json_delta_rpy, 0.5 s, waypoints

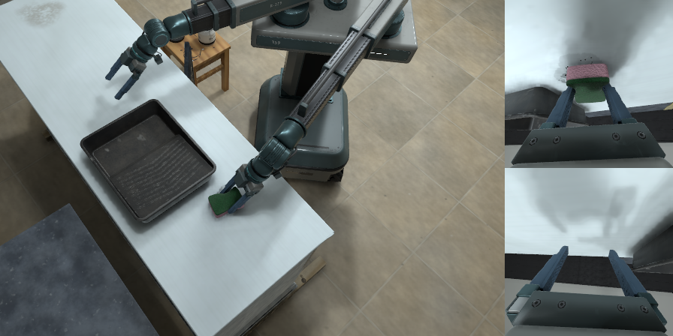R 424 -732 855, 41 -62 -67, 83 55 0, 80. L 776 -311 817, 28 -49 -83, 86 50 -1, 51. Camera 1247 -258 1921, -47 1 -88, -9 99 6

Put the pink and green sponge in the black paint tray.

{"right": {"position": {"x": 0.0, "y": 0.0, "z": -0.2}, "rotation": {"roll": 0.1, "pitch": 0.0, "yaw": 0.0}}, "left": {"position": {"x": -36.6, "y": 42.8, "z": 0.6}, "rotation": {"roll": -0.1, "pitch": 0.0, "yaw": 0.0}, "grip": 0.61}}
